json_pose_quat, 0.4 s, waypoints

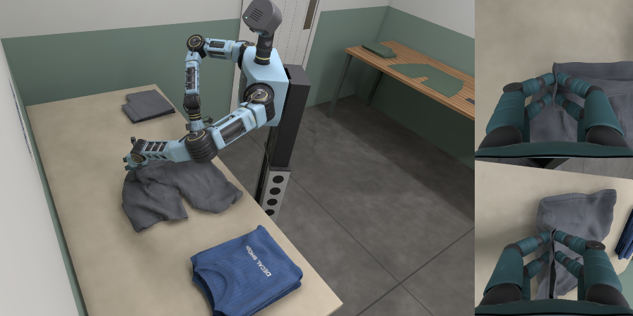R 287 -17 129, -20 38 -90, -43 79 43, 0, tips 18 -9 128, 19 7 127, -19 7 128, -19 -8 128. L 574 138 128, 27 -52 -81, -91 -41 -5, 0, tips 19 9 128, 19 -6 127, -19 -8 128, -19 7 128. Base. Camera 306 1276 1148, -13 -76 -64, -99 7 12
{"right": {"position": [0.287, -0.017, 0.129], "rotation": [0.053, 0.240, -0.946, -0.213], "gripper": 0.000, "thumb": [0.018, -0.009, 0.128], "index": [0.019, 0.007, 0.127], "middle": [-0.019, 0.007, 0.128], "ring": [-0.019, -0.008, 0.128]}, "left": {"position": [0.574, 0.138, 0.128], "rotation": [0.149, 0.794, -0.524, 0.270], "gripper": 0.000, "thumb": [0.019, 0.009, 0.128], "index": [0.019, -0.006, 0.127], "middle": [-0.019, -0.008, 0.128], "ring": [-0.019, 0.007, 0.128]}, "base": [0.000, 0.000, 0.000]}

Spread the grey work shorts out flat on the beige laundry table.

{"right": {"position": [0.299, -0.043, 0.087], "rotation": [0.069, 0.236, -0.930, -0.272], "thumb": [0.018, 0.016, 0.112], "index": [0.019, -0.027, 0.099], "middle": [-0.019, -0.029, 0.098], "ring": [-0.019, 0.029, 0.098]}, "left": {"position": [0.588, 0.112, 0.089], "rotation": [0.156, 0.803, -0.505, 0.275], "thumb": [0.018, -0.017, 0.112], "index": [0.019, 0.028, 0.100], "middle": [-0.019, 0.028, 0.099], "ring": [-0.019, -0.029, 0.099]}}
